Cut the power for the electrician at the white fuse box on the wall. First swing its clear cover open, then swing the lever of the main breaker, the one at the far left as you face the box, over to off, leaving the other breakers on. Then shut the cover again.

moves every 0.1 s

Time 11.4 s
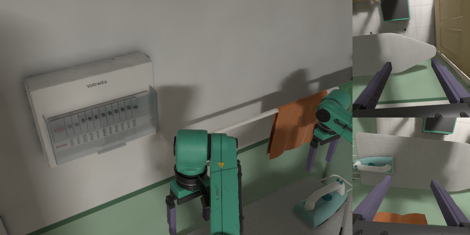C534 R613699471500600500413500451080e650664411 L505673390500600500413500451080e518649326

R500499498 L500500498500500500460
L498500501503500501460
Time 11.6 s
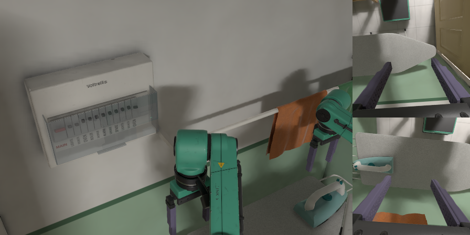C534 R613699471500600500413500451080e650664411 L504673390500600500413500451077e518649326

L494500504506500503460e492503494
L489500508511500507460e485507487
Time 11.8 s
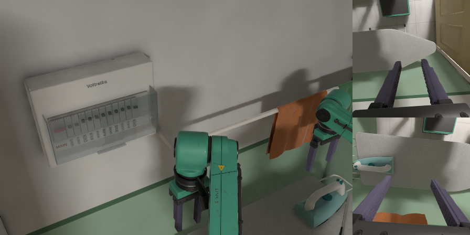C534 R613699471500600500413500451080e650664411 L503673391498600504413500451040e517649324

L483500513517500510460e480510480
R500499498 L479499516521500512500e475515477
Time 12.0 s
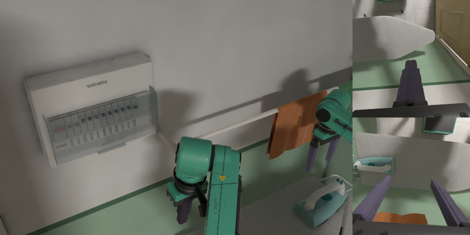C534 R613699471500600500413500451080e650664411 L499673395489597520413500451000e513651320

L477499518523500513500e471520477
L477498519524500513500e472524478
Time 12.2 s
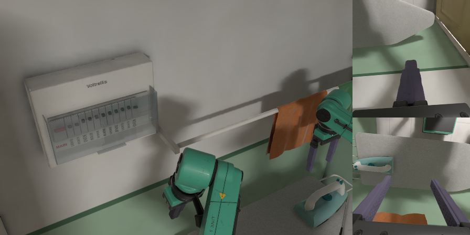C534 R613699471500600500413500451080e650664411 L494673399479591536413500451000e506656315

L478498520524500513500e472527481
L478497520523500513500e472530484
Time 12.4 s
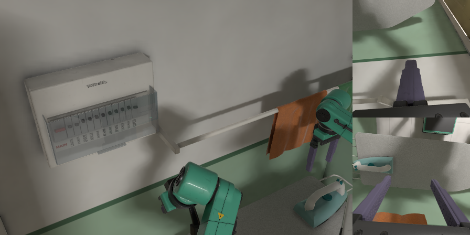C534 R613699471500600500413500451080e649664411 L489673404471581551413500451000e500661311

L478497519523501513500e473534487
L479496518523501514500e475537489
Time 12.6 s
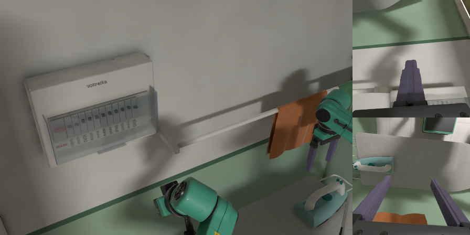C534 R613699471500600500413500451080e650664411 L485672407466571561413500451000e495668308

L479495518524500514500e478539492
L479495518524500513500e481539494
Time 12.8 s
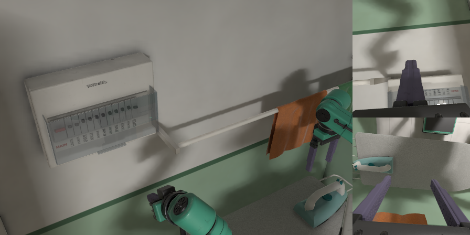C534 R613699471500600500413500451080e650664411 L479671413458551575413500451000e490677306

L479495517524500513500e484539495
L479494516524500514500e488537494
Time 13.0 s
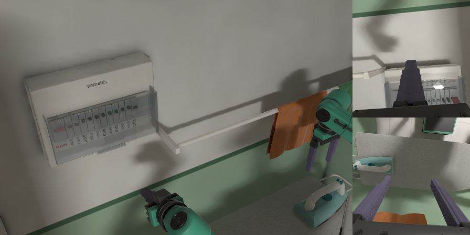C534 R613699471500600500413500451080e650664411 L475670417454533582413501451000e486685305

L479494515524500514500
L480494515524500513500
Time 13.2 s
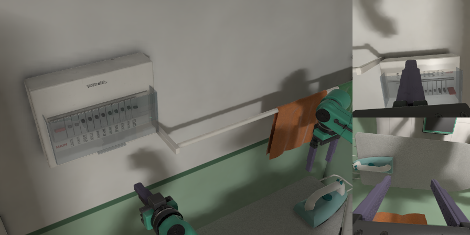C534 R613699471500600500413500451080e650664411 L470669420452514587413501451000e485692303

L481494514524500513500
L481495513523500513500
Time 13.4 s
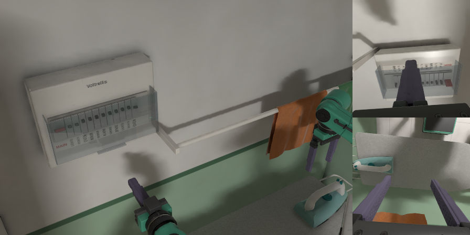C534 R613699471500600500413500451080e650664411 L467667423451499587413501451000e484697303

L482496513521500513500
L486499511517500511500
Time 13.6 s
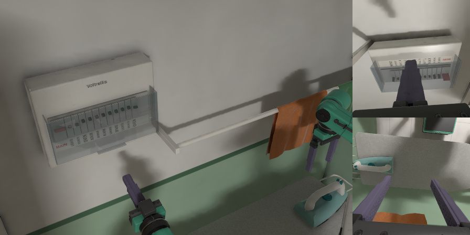C534 R613699471500600500413500451080e650664411 L463667426452477585413501451000e483699304

L490500508513501508500
L495499504508501505500
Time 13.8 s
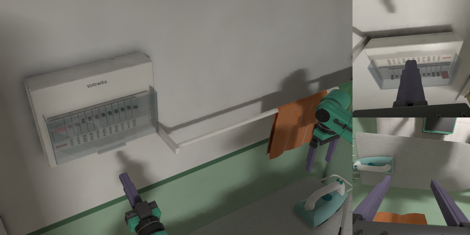C534 R613699471500600500413500451080e650664411 L461667428454468583412501452000e483700306

hold
L501498498501500501500
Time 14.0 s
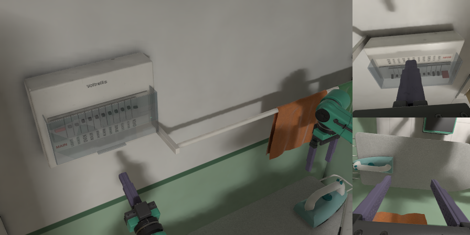C534 R613699471500600500413500451080e650664411 L461667428455466583412500452000e482700307

L501498498
hold
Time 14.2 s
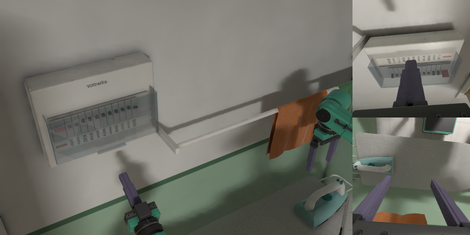C534 R613699471500600500413500451080e650664411 L461667428455466582412500452000e482700307

hold
hold
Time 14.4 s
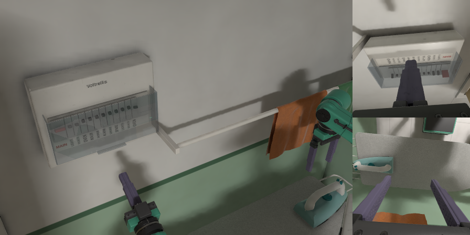C534 R613699471500600500413500451080e650664411 L461667428455466582412500452000e482700307

hold
L501498498
